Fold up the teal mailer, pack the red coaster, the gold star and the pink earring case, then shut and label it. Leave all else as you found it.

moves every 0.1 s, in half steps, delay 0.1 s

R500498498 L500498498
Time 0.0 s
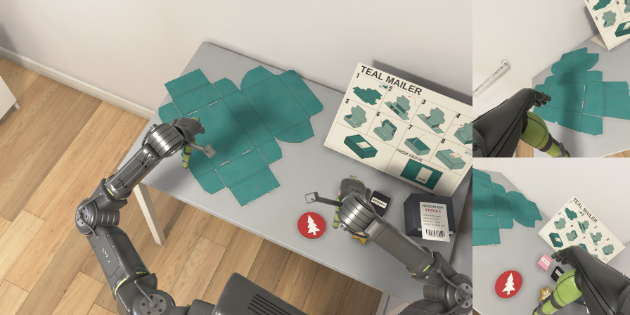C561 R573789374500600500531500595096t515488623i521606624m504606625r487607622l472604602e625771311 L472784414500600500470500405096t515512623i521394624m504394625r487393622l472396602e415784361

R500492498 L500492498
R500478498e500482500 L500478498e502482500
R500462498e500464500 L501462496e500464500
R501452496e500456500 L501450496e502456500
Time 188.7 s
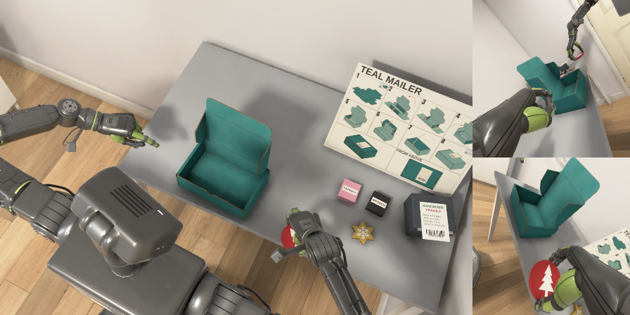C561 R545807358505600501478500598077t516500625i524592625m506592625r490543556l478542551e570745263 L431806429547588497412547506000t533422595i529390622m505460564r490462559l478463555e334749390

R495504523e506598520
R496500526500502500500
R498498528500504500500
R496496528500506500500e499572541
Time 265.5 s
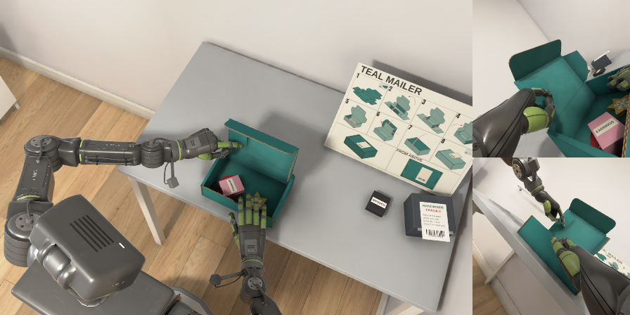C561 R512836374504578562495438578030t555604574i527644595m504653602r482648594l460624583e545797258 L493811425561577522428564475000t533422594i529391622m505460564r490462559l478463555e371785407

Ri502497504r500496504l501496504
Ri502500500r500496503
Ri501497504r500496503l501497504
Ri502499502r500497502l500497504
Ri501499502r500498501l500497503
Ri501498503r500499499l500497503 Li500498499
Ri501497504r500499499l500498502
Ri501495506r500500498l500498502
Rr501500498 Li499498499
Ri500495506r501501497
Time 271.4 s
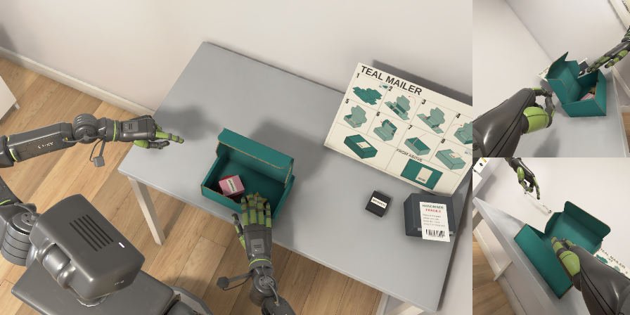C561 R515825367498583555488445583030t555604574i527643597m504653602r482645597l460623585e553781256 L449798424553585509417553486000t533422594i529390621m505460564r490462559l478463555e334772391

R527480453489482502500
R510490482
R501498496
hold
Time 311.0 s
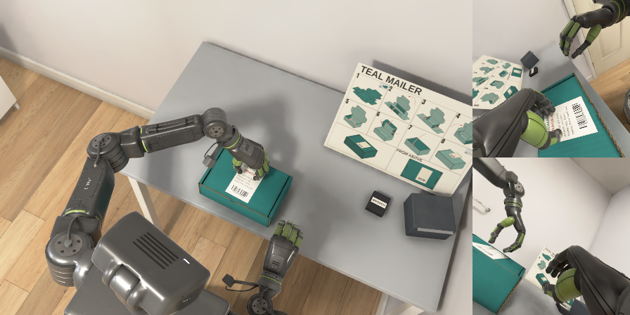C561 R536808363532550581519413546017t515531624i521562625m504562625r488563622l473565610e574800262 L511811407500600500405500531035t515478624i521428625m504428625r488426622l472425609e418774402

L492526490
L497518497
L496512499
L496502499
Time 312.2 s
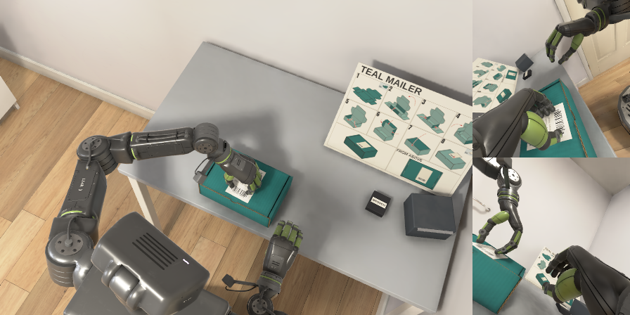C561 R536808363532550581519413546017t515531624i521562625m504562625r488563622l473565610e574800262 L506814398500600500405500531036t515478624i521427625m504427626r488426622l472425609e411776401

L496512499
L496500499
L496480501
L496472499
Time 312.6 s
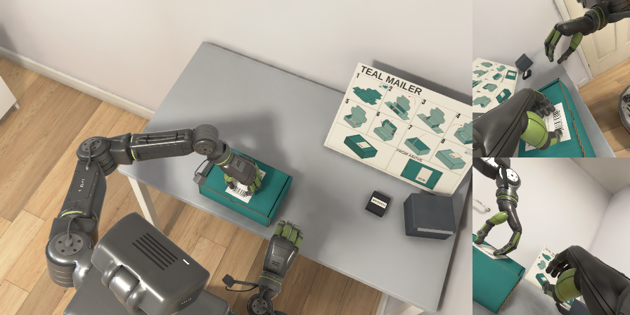C561 R536808363532550581519413546017t515531624i521562625m504562625r488563622l473565610e574800262 L506814397500600500405500531036t515478624i521427625m504427626r488426622l472425609e411777401

L498480500
hold
L498496500
hold
hold
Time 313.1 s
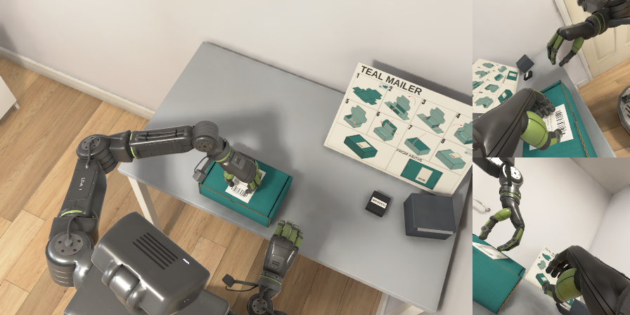C561 R536808363532550581519413546017t515531624i521562625m504562625r488563622l473565610e574800262 L506810398500600499405500531036t515478624i521427625m504427626r488426622l472425609e411775402

hold
L498498500
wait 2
Rt500488500i500512500m500513500r500512500l500512500 L478472514t500512500i500488500m500488499r500489500l500488500e483480504
Rt500483500i500517500m500517500r500513500l500516500 L459448527
Rl500514499 L442450536
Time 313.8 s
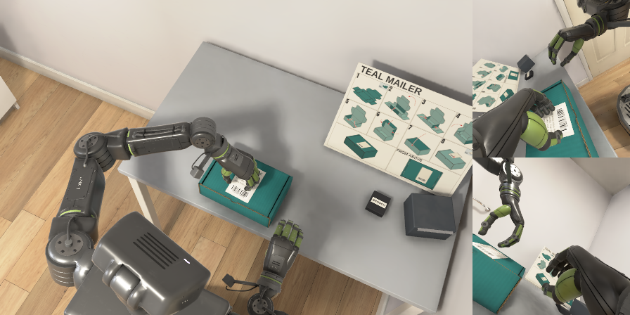C561 R536808363532550581519413546028t515525625i521568625m504568625r488569622l473571610e574800262 L503806400500600500405500531047t515484625i521422625m504421625r488421622l472419610e409774402

Rr500508500l500507499 L433464540
L428472545
L428476545t500501500
L431476544
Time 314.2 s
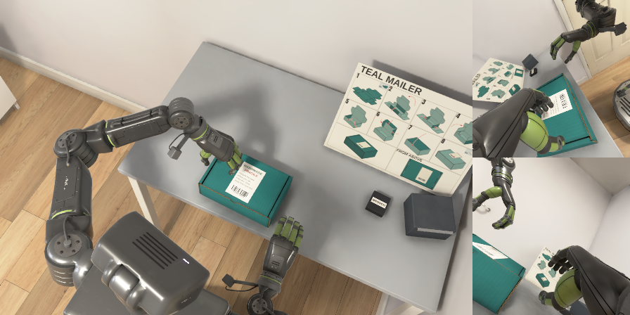C561 R536808363532550581519413546050t515514624i521579625m504579625r488579622l473582609e574800262 L489799409500600500405501531060t515490624i521416625m504415625r488416622l472413609e398770402

L430476546
R498498498 L428476545
L433478540e463480492
L460486524
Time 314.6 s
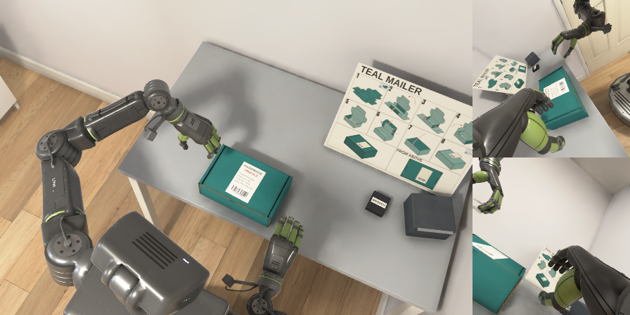C561 R536808363532550581519413546051t515514624i521579625m504579625r488580622l472582609e574800262 L473794419500600500405501531060t515491624i521416625m504415625r488416622l472413609e388767399

L486494507
hold
hold
hold
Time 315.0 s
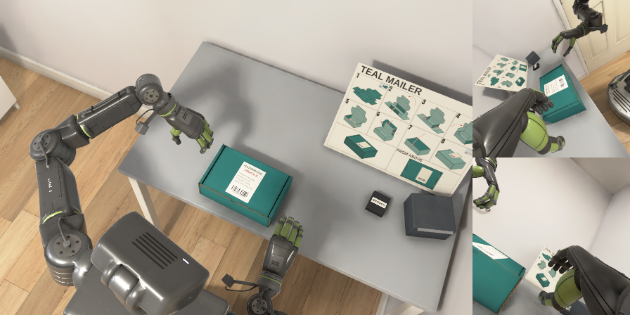C561 R536808363532550581519413546051t515514624i521579625m504579625r488580622l472582609e574800262 L470793422500600499405500531061t515491624i521416625m504415625r488416622l472413609e385766399

hold
R499498496 L501498496
hold
hold
hold
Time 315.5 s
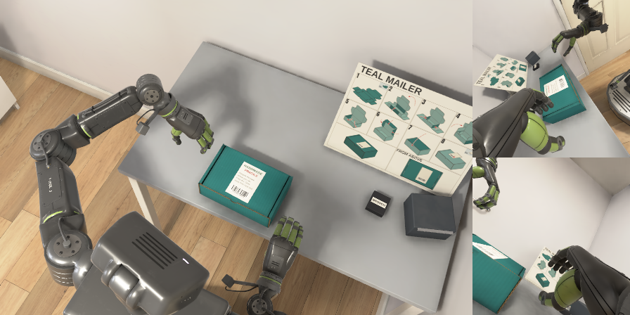C561 R536808363532550581519413546051t515514624i521579625m504579625r488580622l472582609e574800262 L470793421500600500405500531061t515491624i521416625m504415625r488416622l472413609e385765399

hold
hold
hold
hold
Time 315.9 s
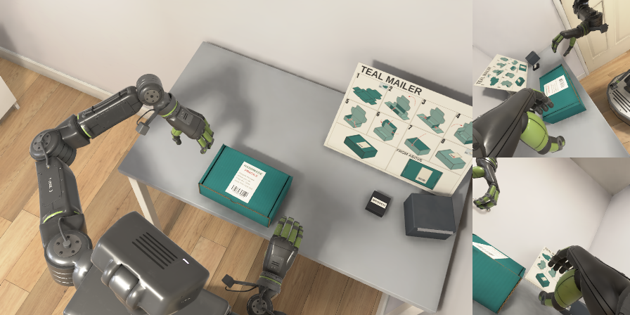C561 R536808363532550581519413546051t515514624i521579625m504579625r488580622l472582609e574800262 L470793421500600500405500531061t515491624i521416625m504415625r488416622l472413609e385766399

hold
hold
hold
hold
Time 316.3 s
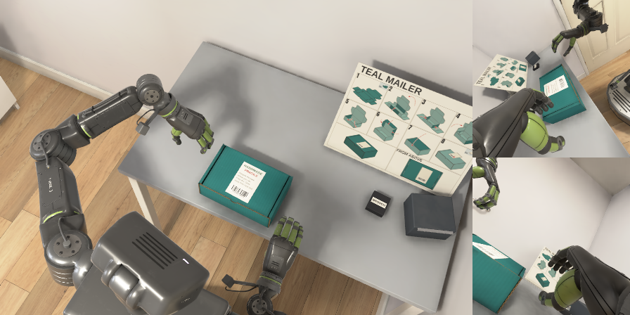C561 R536808363532550581519413546051t515514624i521579625m504579625r488580622l472582609e574800262 L470793421500600500405500531061t515491624i521416625m504415625r488416622l472413609e385766399

done
